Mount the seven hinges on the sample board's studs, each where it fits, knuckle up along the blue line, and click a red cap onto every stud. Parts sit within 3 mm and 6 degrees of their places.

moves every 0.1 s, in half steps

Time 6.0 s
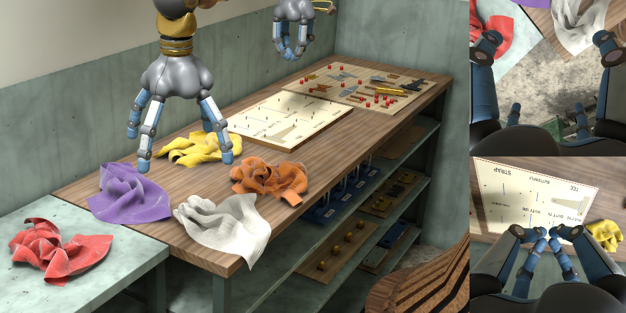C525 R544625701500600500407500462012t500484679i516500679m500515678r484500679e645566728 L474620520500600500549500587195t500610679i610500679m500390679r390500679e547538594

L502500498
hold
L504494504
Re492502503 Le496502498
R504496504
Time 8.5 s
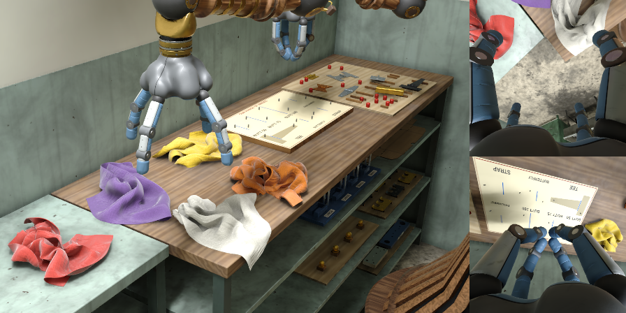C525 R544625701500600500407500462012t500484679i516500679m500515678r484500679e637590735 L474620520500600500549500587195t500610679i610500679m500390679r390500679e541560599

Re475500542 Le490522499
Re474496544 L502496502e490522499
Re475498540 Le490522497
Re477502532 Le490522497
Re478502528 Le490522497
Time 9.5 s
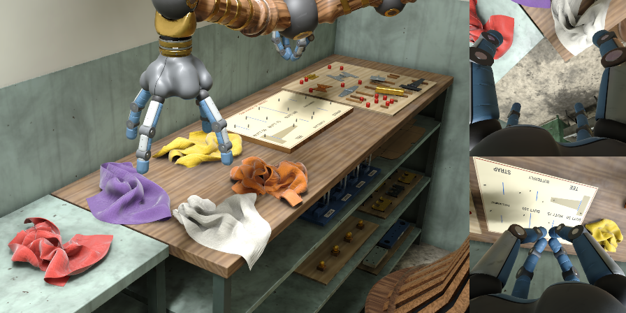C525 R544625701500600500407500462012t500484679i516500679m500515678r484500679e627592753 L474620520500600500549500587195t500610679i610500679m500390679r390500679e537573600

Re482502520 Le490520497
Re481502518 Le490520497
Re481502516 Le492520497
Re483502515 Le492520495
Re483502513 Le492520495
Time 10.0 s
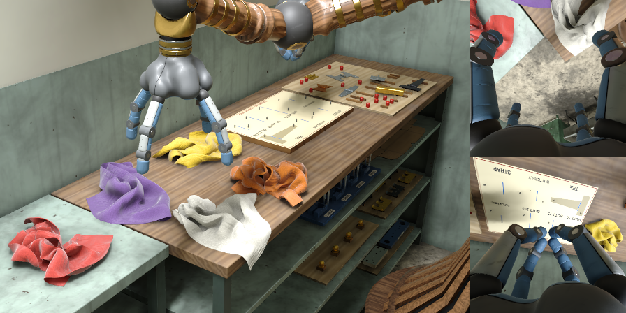C525 R544625701500600500407500462012t500484679i516500679m500515678r484500679e623593758 L474620520500600500549500587195t500610679i610500679m500390679r390500679e534579600

Re485504513 Le492518497
Re485502511 Le492518497
Re485502511 L504498502e492518497
Re485504509 Le492518495
Re487504509 Le492518495
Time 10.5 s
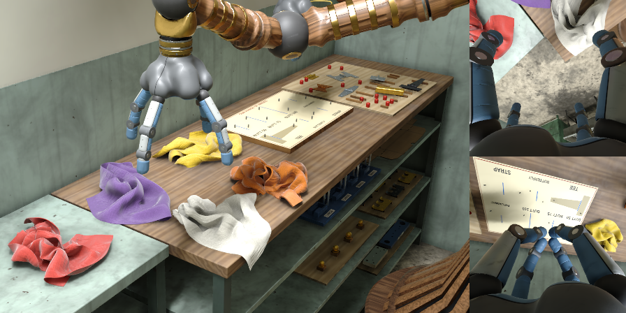C525 R544625701500600500407500462012t500484679i516500679m500515678r484500679e619594761 L474620520500600500549500587195t500610679i610500679m500390679r390500679e532585599

Re487504509 Le492518495
Re487506507 Le492518495
Re486506505 Le492518495
R504500502e488504505 Le492512497
Re490502505 Le492504501
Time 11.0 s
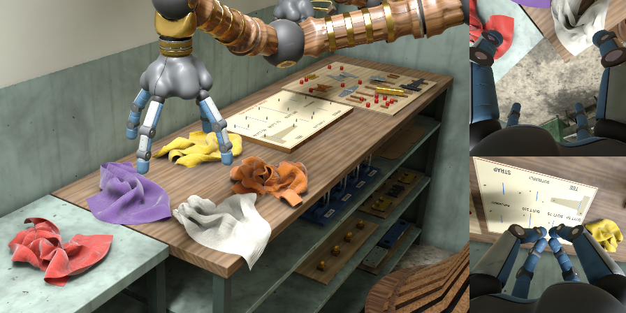C525 R544625701500600500407500462012t500484679i516500679m500515678r484500679e616595764 L474620520500600500549500587195t500610679i610500679m500390679r390500679e530589598

Re492502503 Le494502502
Re492502501 Le494502502
Re492502501 Le496502500
Re492502501 L504500500e496502500
R502500500e494502501 Le496502500
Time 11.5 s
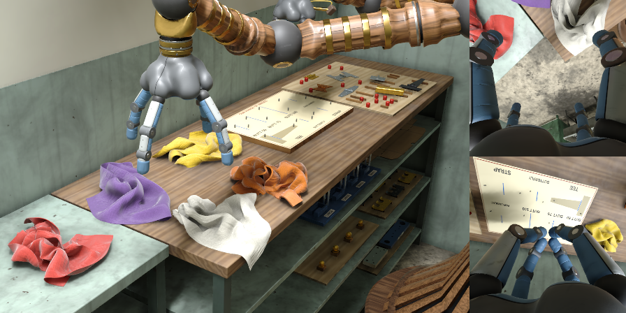C525 R544625701500600500407500462012t500484679i516500679m500515678r484500679e615596765 L474620520500600500549500587195t500610679i610500679m500390679r390500679e529590599

Re494502499 Le496502500
Re494502499 Le498502500
L502498502
Re496502498 Le498502500
hold
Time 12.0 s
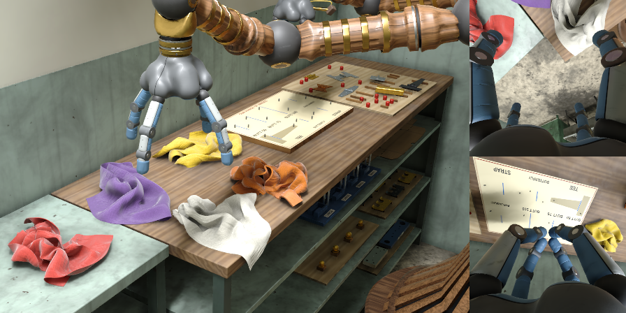C525 R544625701500600500407500462012t500484679i516500679m500515678r484500679e614596766 L474620520500600500549500587195t500610679i610500679m500390679r390500679e528590599

L504500502
Re498500498 Le500500500
hold
hold
hold
E490497
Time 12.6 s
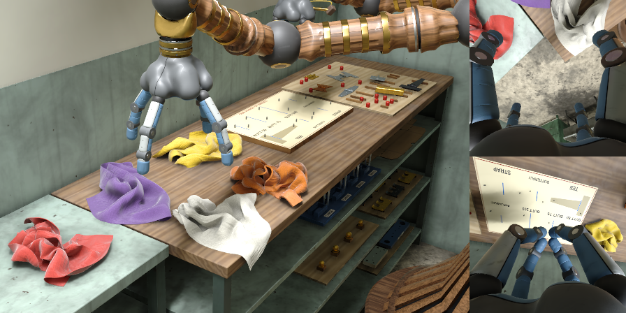C525 R544625701500600500407500462012t500484679i516500679m500515678r484500679e614597766 L474620520500600500549500587195t500610679i610500679m500390679r390500679e528590599

E466491
E433481
E401472
E379466
E372464
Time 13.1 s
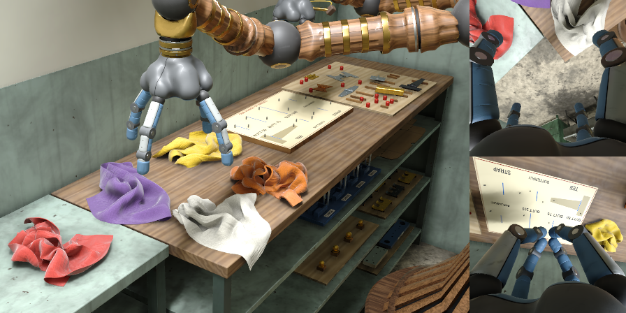C525 R544625701500600500407500462012t500484679i516500679m500515678r484500679e614597766 L474620520500600500549500587195t500610679i610500679m500390679r390500679e528590599

E381467
E405474
E440483
hold
hold
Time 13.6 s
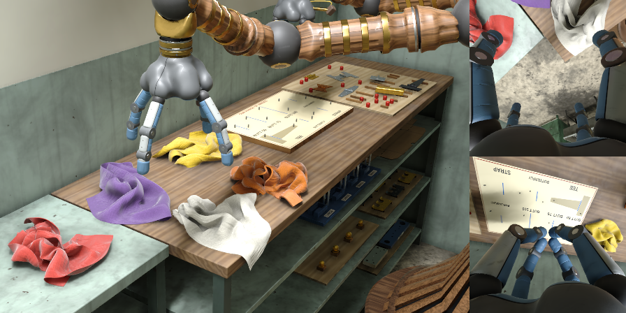C525 R544625701500600500407500462012t500484679i516500679m500515678r484500679e614597766 L474620520500600500549500587195t500610679i610500679m500390679r390500679e528590599

hold
hold
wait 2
R521504523t500498500i502500500m500502500r498500500e520482530
R540512547499498502500e548464563
R558516570e575450584
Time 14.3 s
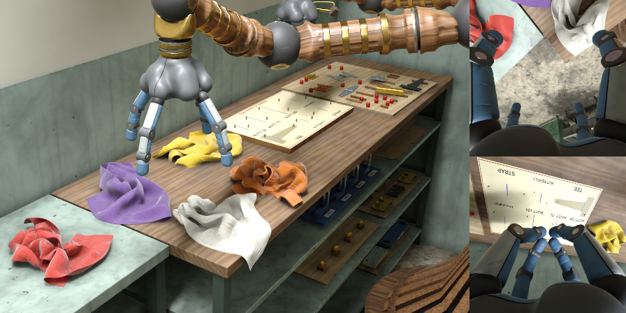C525 R548627705499600500408500462014t500483679i517500679m500517678r483500679e619593773 L474621520500600500549500587195t500610679i610500679m500390679r390500679e528591599

R567518581496498502500e591442589
R571520586494498501500e606430589
R572522587496498499500e605450574
R572522587497496500500e604492558 L501498498
R572524585497496500500e603520548
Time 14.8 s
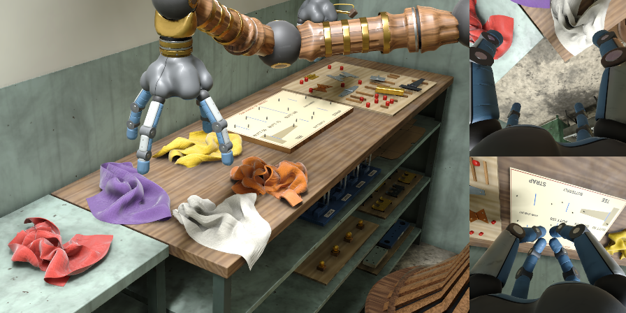C525 R566633728498600498409497459016t500482679i518500679m500517678r482500679e647581795 L474620520500600500549500587195t500610679i610500679m500390679r390500679e528590599

R569524585497498500500e604526541
R569522585497498500500e604526534
R571522586497498500500e604522527
R572522585498498499500e603524521
R570522583498498499500e603522515
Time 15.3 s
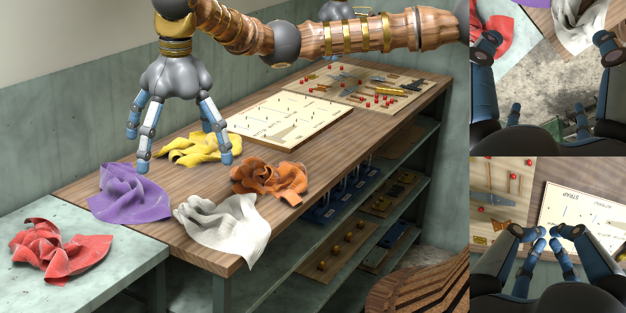C525 R585639751497600495410495458016t500482679i518500679m500517678r482500679e678587804 L474620520500600500549500587195t500610679i610500679m500390679r390500679e528590599

R569522582497496500500e600520509
R568522584e601518504
R569522585499498502500e594518497
R569522585499498502500e592516493
R570522583499498502500e585514488
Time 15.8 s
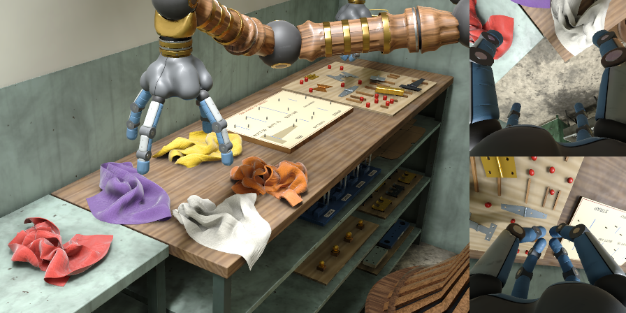C525 R603646774495600492411492455016t500482679i518500679m500517678r482500679e707593804 L474620520500600500549500587195t500610679i610500679m500390679r390500679e528590599

R569522582500498500500e579512486
R569522582500498500500e576510484
R568522584499498502500e570508482
R569522585499498502500
R569522582499498502500
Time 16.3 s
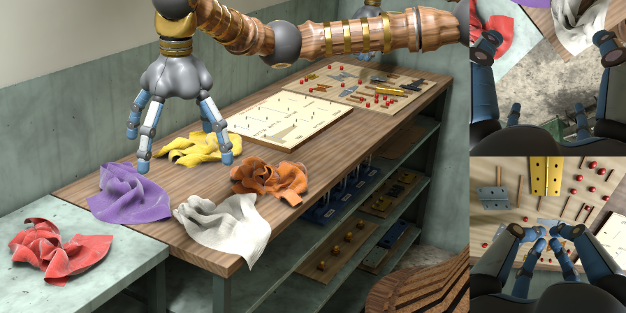C525 R622652798494599490412490453016t500482679i518500679m500517678r482500679e730596798 L474620520500600500549500587195t500610679i610500679m500390679r390500679e528590599

R569522582499498502500
R569524582499496502500e543504482
R565530577e536502484
R553538563500498500500e525512486
R539544545e513518489
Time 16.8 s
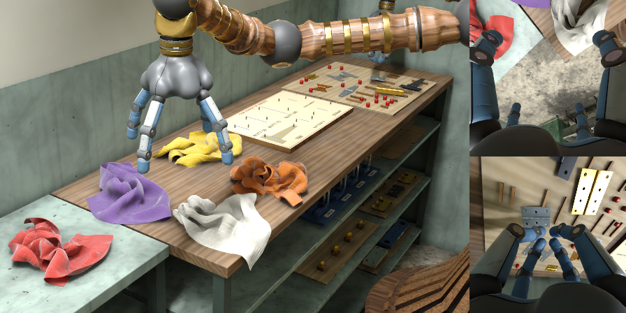C525 R639660819493599487414487451016t500482679i518500679m500517678r482500679e742599793 L474620520500600500549500587195t500610679i610500679m500390679r390500679e528590599

R523546526e503520492
R512542511e499518494
R505524504
R501506498
hold
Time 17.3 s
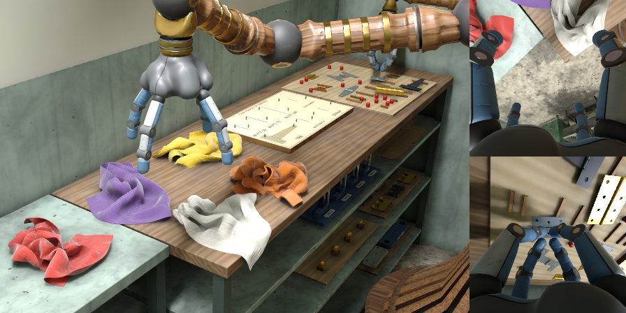C525 R642669823493599487414487451016t500482679i518500679m500517678r482500679e744603791 L474620520500600500549500587195t500610679i610500679m500390679r390500679e528590599

hold
hold
hold
R500512497
R499524494
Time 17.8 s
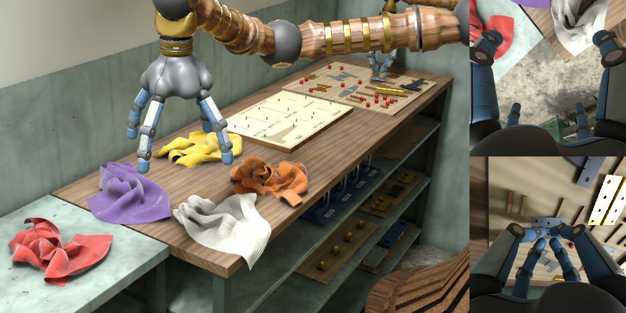C525 R642671823493599488414488451016t500482679i518500679m500517678r482500679e744603791 L474620520500600500549500587195t500610679i610500679m500390679r390500679e528590599

R499526494
R501518496
R501514496
R501512496
R501508498
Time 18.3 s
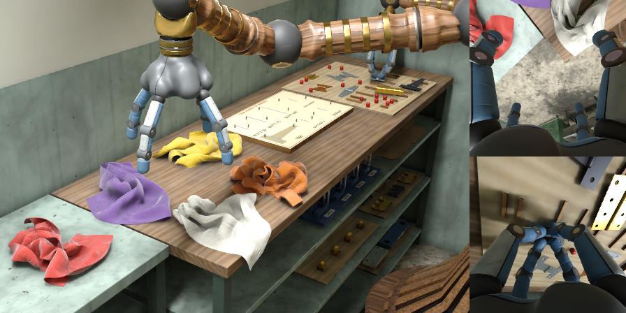C525 R642676822493599488414488451016t500482679i518500679m500517678r483500679e743607790 L474620520500600500549500587195t500610679i610500679m500390679r390500679e528590599

hold
Rt500503500i498500500m500498500r502500500
Rt500505500i495500500m500496500r504500500
Rt500505500
Rt500505500i495500500m500496500r505500500
Rt500505500i495500500m500496500r505500500
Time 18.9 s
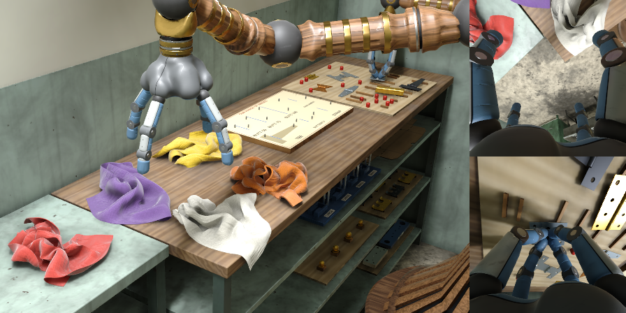C525 R642676822493599488414488451007t500487679i513500679m500514679r486500679e743607790 L474620520500600500549500587195t500610679i610500679m500390679r390500679e528590599

Rt500501500i495500500m500496500
R500502497i499499500m500497500r506500500
Rt500503498i497500498m500498498r503500498
Rt500507497i493500496m500493496r507500496
Rt500508496i490500495m500491495r508500494
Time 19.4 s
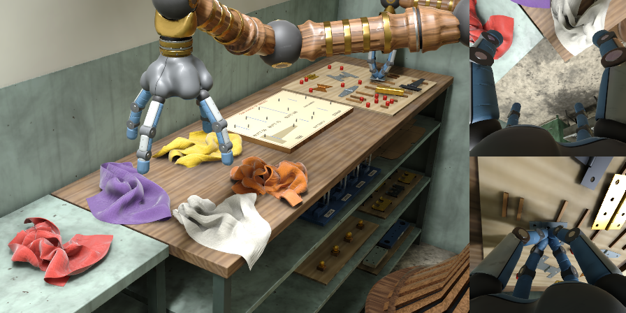C525 R642676822493599488414488451004t500489679i512500680m500513679r489500679e743607790 L474620520500600500549500587195t500610679i610500679m500390679r390500679e528590599

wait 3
R501502498
R501500498
hold
R501496498
R501490498
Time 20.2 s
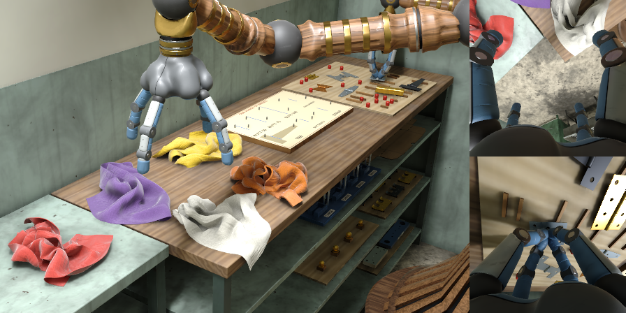C525 R642676822493599488414488451003t500490679i511500680m499512679r488500679e743607790 L474620520500600500549500587195t500610679i610500679m500390679r390500679e528590599

R501484498
R501486498
hold
R501496498
hold
R500492497
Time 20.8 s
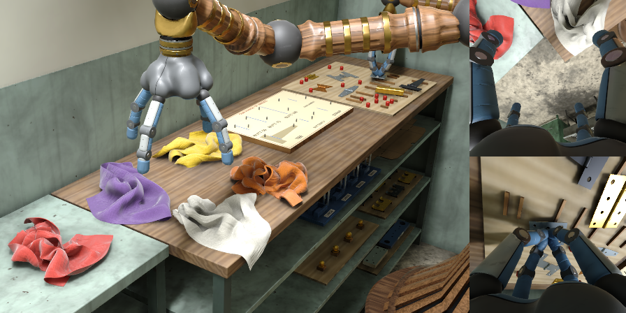C525 R642674822493599488414488451003t500490679i511500680m499512679r488500679e743606790 L474620520500600500549500587195t500610679i610500679m500390679r390500679e528590599

R495472494e497484508
R485452484502498501500e491476513
R462454460502488501500e474480518
R439470438503478502500e456490523
R426486429503476502500e442496525
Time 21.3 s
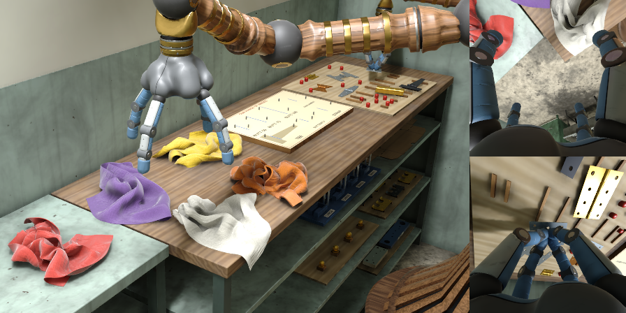C525 R633665814493599489418488444003t500490679i511500680m499512679r488500679e739602794 L474620520500600500549500587195t500610679i610500679m500390679r390500679e528590599

R424494425504476501500e435500524
R424498425504476501500e428500524
R424498425503476502500e425504522
R424498425503476502500e421504519
R425498423502478501500e415504518
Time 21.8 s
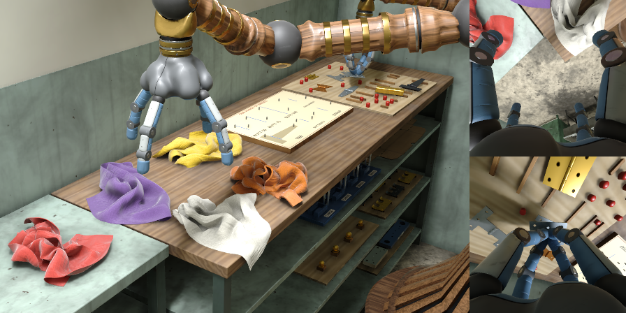C525 R612665794494599491433490426003t500490679i511500680m499512679r488500679e720602800 L474620520500600500549500587195t500610679i610500679m500390679r390500679e528591599

R424498425502478501500e412502515
R424498425503476502500e407500512
R425498426503476502500e405498508
R425498426503476502500e402498503
R425498426503478502500e398498497
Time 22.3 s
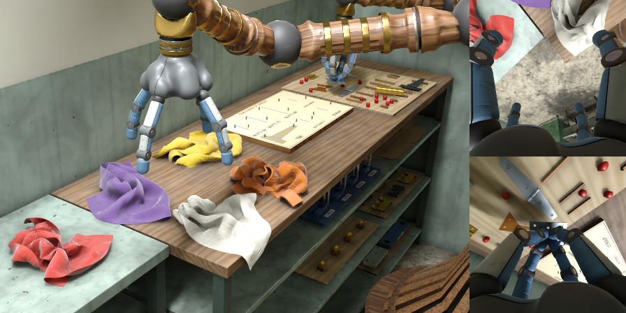C525 R591665773496600493452492413003t500490679i511500680m499512679r488500679e695601802 L474620520500600500549500587195t500610679i610500679m500390679r390500679e528590599

R425498426502478501500e396498493
R425498426502476501500e397496489
R425498426503476502500
R425498426503478502500
R425498426503476500500
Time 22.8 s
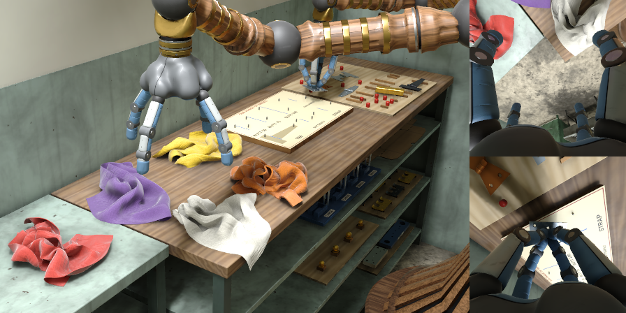C525 R569665753497600495472495404003t500490679i511500680m499512679r488500679e667600799 L474620520500600500549500587195t500610679i610500679m500390679r390500679e528590599

R425498426503476500500e396490466
R425498426503478502500e399488461
R425498426503478502500e401488455
R424496427503476502500e403490449
R426496429502476501500e407490444
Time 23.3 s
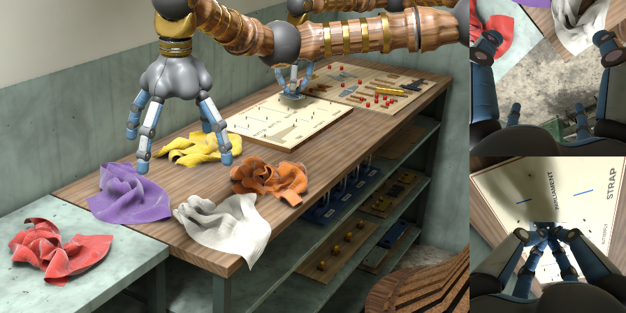C525 R548665732499600498494498400003t500490679i511500680m499512679r488500679e639596787 L474620520500600500549500587195t500610679i610500679m500390679r390500679e528590599

R427498427502478501500e409490438
R427498427502478501500e411490432
R426498429503476502500e414490428
R427504430503474502500e419490424
R434512434502476501500
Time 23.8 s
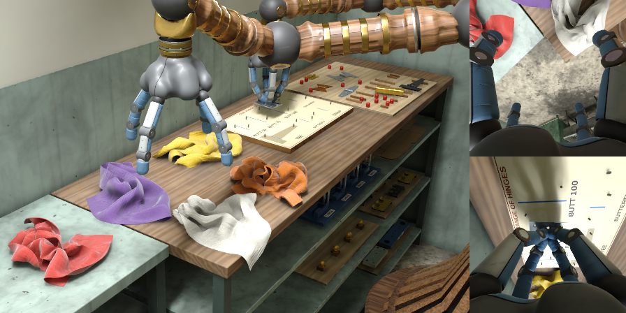C525 R527665712500600500517500401003t500490679i511500680m499512679r488500679e615593769 L474620520500600500549500587195t500610679i610500679m500390679r390500679e528591599

R456526455502486501500
R479534477
R496522495
hold
R503498502
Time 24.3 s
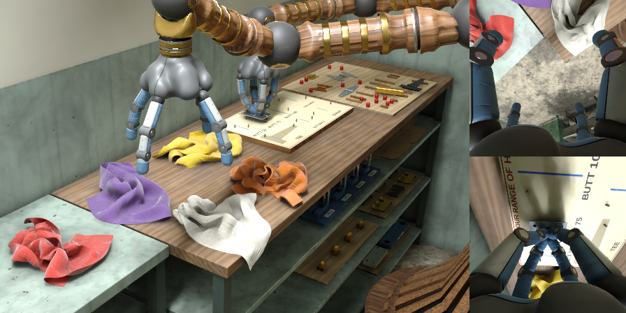C525 R520671706500600501523501403003t500490679i511500680m499512679r488500679e609595761 L474620520500600500549500587195t500610679i610500679m500390679r390500679e528591599

hold
hold
R502502501
R503508502
R503510502
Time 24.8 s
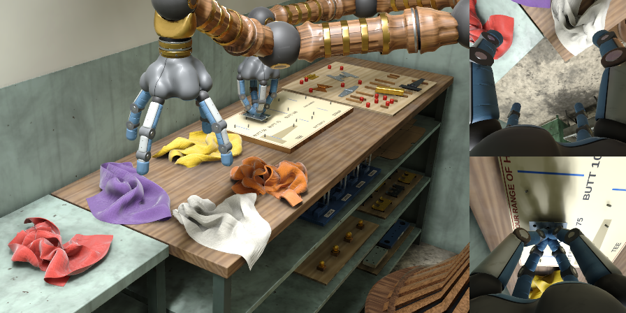C525 R520672706500600500523501403003t500490679i511500680m499512679r488500679e609596761 L474620520500600500549500587195t500610679i610500679m500390679r390500679e528591599

R503510502
R503510500
R503510500
hold
hold
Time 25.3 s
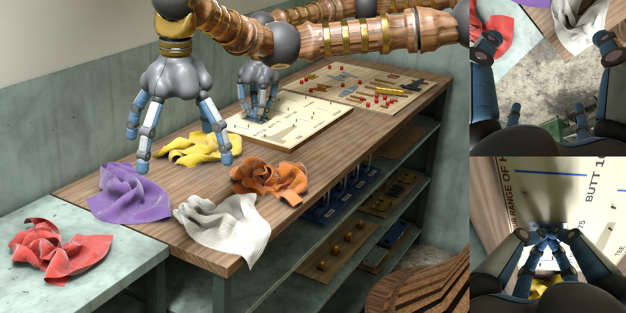C525 R520675706500600500523500403003t500490679i511500680m499512679r488500679e610597760 L474620520500600500549500587195t500610679i610500679m500390679r390500679e528591599

Rm501492495
hold
hold
hold
R503498502
hold
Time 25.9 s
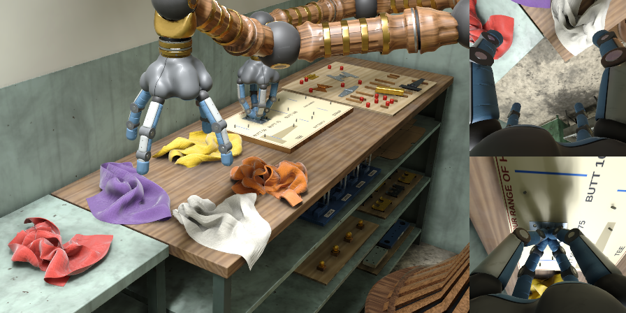C525 R520675706500600500523501403003t500490679i511500680m499513679r488500679e610597760 L474620520500600500549500587195t500610679i610500679m500390679r390500679e528591599

hold
hold
Rt500505497i492500495m501493496r507500496
Rt500501498i497500497m501497497r503500497
Rt500496500i503500499m501502499r497500499
Rt500494500i505500500m501504500r496500500
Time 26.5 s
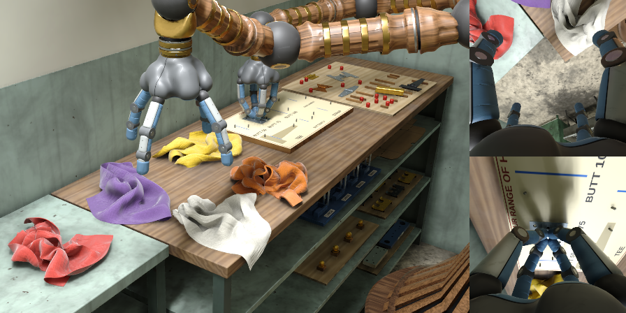C525 R520675706500600500523501403007t500487678i513500679m500514678r487500678e610597760 L474620520500600500549500587195t500610679i610500679m500390679r390500679e528591599

hold
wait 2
Rr499500500
R503496502
hold
R504486501t500499500i501500500m500501500r498500500
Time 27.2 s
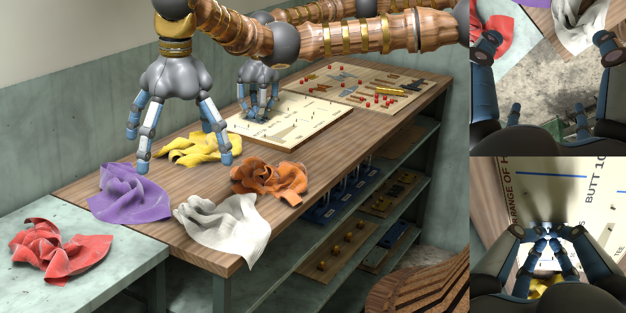C525 R520675706500600500523501403013t500484679i516500679m500517679r484500679e610597760 L474620520500600500549500587195t500610679i610500679m500390679r390500679e528591599

R504466501e497482500
R518452516t500499500e507474518
R542452538498500499500e529482541
R564466559e551494559
R577484571497500498500e563500566
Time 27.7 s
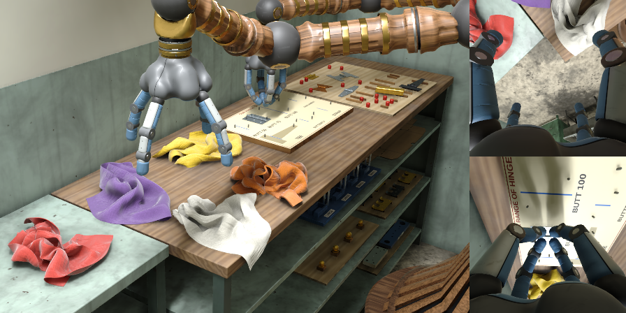C525 R528665713499600500523500403015t500483679i517500679m500517679r482500679e617593770 L474620520500600500549500587195t500610679i610500679m500390679r390500679e528590599

R580496573e570508563
R580500573498500496500e571508559
R580500573496500495500e573504556
R582500575
R582500575499500494500
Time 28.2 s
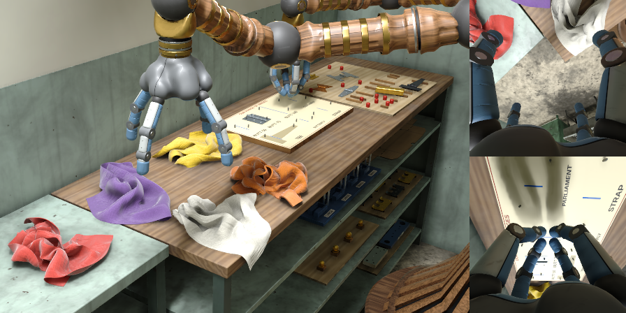C525 R549664733501600498523498403015t500482679i517500679m500517679r482500679e639594788 L474620520500600500549500587195t500610679i610500679m500390679r390500679e528591599

R582500575499500494500
R582500575498500496500e583504539
R582500575498500496500e583496536
R579498575498500496500e584496531
R580498573498500496500e583498526
